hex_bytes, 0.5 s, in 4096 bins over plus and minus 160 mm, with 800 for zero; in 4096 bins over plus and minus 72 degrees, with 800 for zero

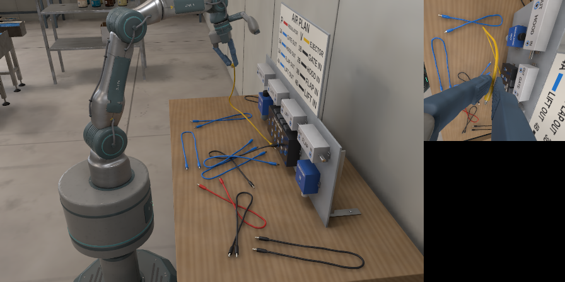R 84 514 1525, 30 95 -4, 95 -31 -8, 8. Base. Camera 1663, -1 50 87, 100 1 0

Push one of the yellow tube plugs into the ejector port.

6F18B31CE848897587F22800800800
